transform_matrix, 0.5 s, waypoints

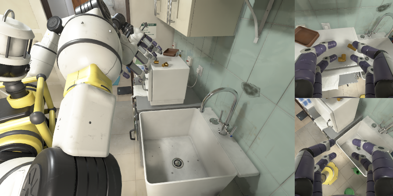R 621 -198 739, 52 27 -81, 45 -89 0, 61, tips 29 -43 235, 29 44 235, -29 44 234, -29 -44 235. L 921 76 722, 67 -41 -61, -52 -85 0, 57, tips 29 43 235, 29 -39 234, -29 -40 234, -29 39 234. Camera 335 -835 1059, 40 72 -57, 87 -49 0
right matrix: 0.723 0.454 0.520 0.621 0.367 -0.891 0.267 -0.198 0.585 -0.002 -0.811 0.739; gripper: 0.061; thumb: 0.029 -0.043 0.235; index: 0.029 0.044 0.235; middle: -0.029 0.044 0.234; ring: -0.029 -0.044 0.235
left matrix: 0.522 -0.523 0.674 0.921 -0.321 -0.852 -0.413 0.076 0.790 0.000 -0.613 0.722; gripper: 0.057; thumb: 0.029 0.043 0.235; index: 0.029 -0.039 0.234; middle: -0.029 -0.040 0.234; ring: -0.029 0.039 0.234

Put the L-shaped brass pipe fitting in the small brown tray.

right matrix: 0.724 0.454 0.520 0.621 0.367 -0.891 0.267 -0.199 0.584 -0.002 -0.811 0.739; gripper: 0.062
left matrix: 0.520 -0.531 0.670 0.924 -0.325 -0.848 -0.419 0.077 0.790 0.000 -0.613 0.717; gripper: 0.045; thumb: 0.029 0.037 0.234; index: 0.029 -0.036 0.234; middle: -0.029 -0.036 0.234; ring: -0.029 0.036 0.234
